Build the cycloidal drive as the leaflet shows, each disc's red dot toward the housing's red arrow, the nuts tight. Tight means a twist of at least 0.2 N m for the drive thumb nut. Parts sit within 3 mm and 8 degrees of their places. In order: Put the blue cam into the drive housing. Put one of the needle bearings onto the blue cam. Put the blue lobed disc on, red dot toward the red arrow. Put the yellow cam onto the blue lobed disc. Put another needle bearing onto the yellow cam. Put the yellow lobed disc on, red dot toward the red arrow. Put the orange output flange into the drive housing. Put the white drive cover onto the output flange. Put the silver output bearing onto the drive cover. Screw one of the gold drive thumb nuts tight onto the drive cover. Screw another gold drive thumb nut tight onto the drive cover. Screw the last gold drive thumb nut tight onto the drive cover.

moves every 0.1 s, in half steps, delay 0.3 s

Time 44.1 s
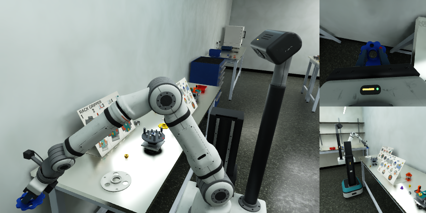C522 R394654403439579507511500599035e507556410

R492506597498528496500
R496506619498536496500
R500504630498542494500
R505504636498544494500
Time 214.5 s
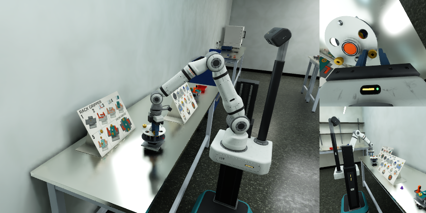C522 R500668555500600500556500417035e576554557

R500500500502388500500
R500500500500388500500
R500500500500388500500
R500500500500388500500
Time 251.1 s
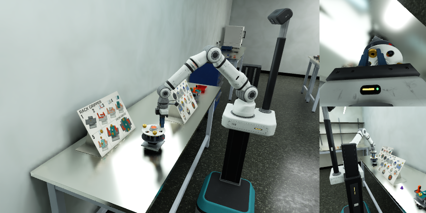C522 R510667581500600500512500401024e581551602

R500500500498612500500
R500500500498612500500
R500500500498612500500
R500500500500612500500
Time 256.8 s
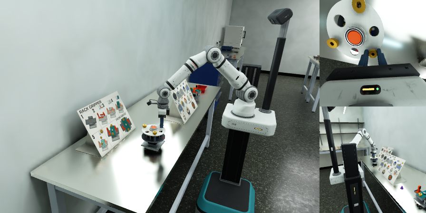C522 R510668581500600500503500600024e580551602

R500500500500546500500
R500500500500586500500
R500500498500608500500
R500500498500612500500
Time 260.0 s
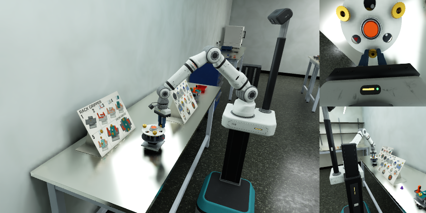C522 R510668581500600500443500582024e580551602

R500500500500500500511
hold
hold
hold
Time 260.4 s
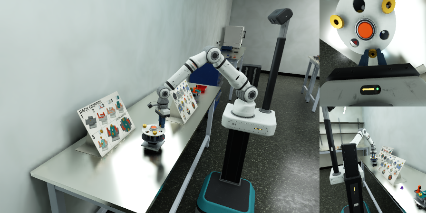C522 R510668581500600500453500588024e580551602

R500498500500492500500
R500498500500454500500
R500498500500412500500
R500500500500392500500
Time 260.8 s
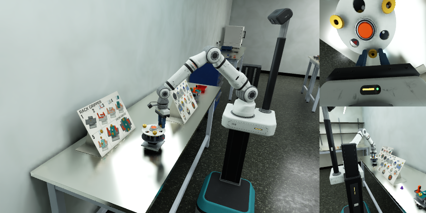C522 R510668581500600500453500588035e580551602

R500500500500388500500
R500500500500388500500
R500500500500388500500
R500500500500388500500
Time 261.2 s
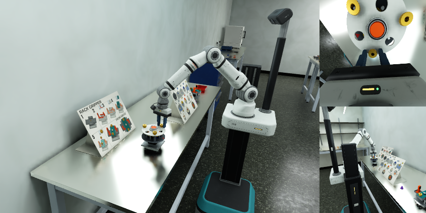C522 R510668581500600500415500552035e580551601

R500500500500388500500
R500500500500390500500
R500500500500390500500
R500500500500388500500
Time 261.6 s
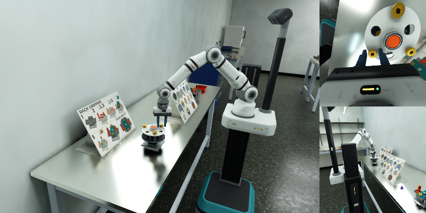C522 R510668581500600500404500472035e580551602

R500498500502388500500
R500498502502388500500
R500500500500388500500
R502500500500388500500
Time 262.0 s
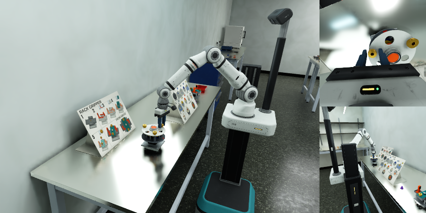C522 R510668581500600499455499411035e580551602

R500500500500388500500
R500500500500388500500
R500500500502388500500
R500500500502388500500
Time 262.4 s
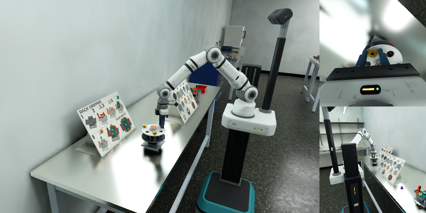C522 R510668581500600500534500406035e580551602

R500498500500388500500
R500500502500388500500
R500500502500390500500
R500500500500390500500
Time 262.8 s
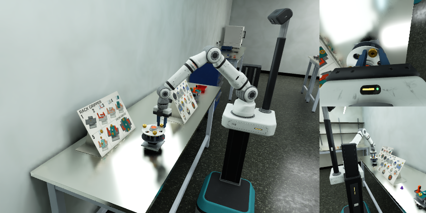C522 R510668581500600500592500462035e580551601

R500500500500388500500
R500500500500388500500
R500498500500388500500
R500498500500388502500
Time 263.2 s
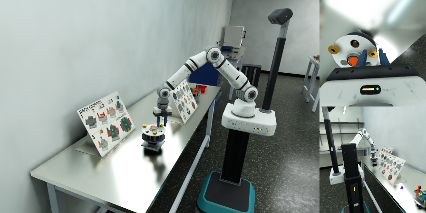C522 R510668581500600500591500541035e580551602

R500500500500396502500
R502500500500434500500
hold
R500500500500496500500
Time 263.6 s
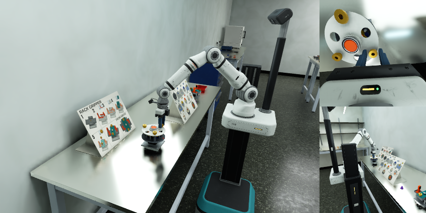C522 R510668581500600500532500595035e580551602

R500500500500500500465
hold
hold
hold
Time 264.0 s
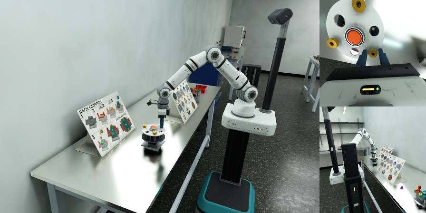C522 R510668581500600500502500600035e580551602

hold
hold
R500498498500508500500
R500498498500546500500
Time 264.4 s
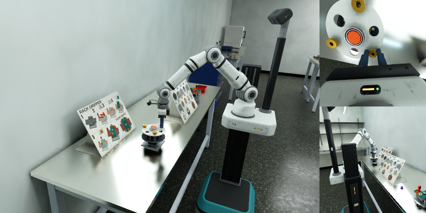C522 R510668581500600500503500600024e580551602

R500498498500586500500
R500498498500608500500
R500498498500612500500
R500498498500612500500
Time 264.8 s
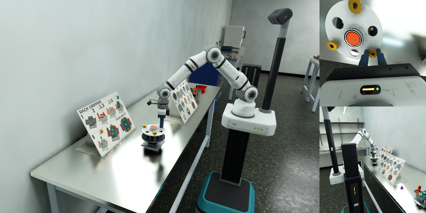C522 R510668581500600500516500599024e580551602

R500498498500614500500
R500498498500614500500
R500498498500614500500
R500498498500612500500
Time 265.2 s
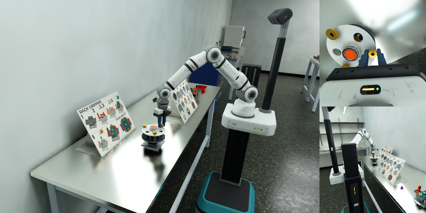C522 R510668581500600500582500558024e580551602

R500498498500612500500
R500498498500614502500
R500498498500614502500
R500498498498614500500
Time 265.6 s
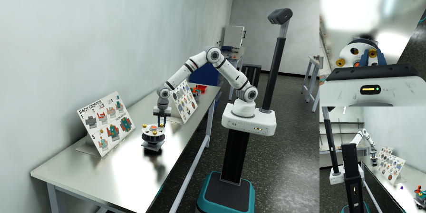C522 R510668581500600500598500479024e580551602

R500498498498614500500
R500498498498612500500
R500498498500612500500
R500498498500612500500
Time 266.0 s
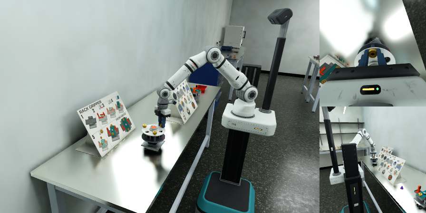C522 R510668581500600500551500414024e580551601

R500498498498612502500
R500498498500612502500
R500498498500612500500
R500498498498612500500
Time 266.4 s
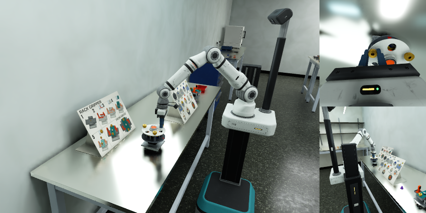C522 R510668581501600500471500404024e580551601

R500498498498612500500
R500498498498612500500
R500498498498612500500
R500498498498612502500
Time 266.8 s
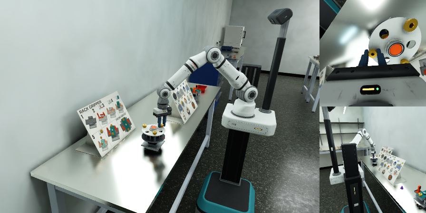C522 R510668581500600500410500456024e580551601

R500498498500612502500
R500498500500612500500
R500498498500604500500
R500498498500566502500
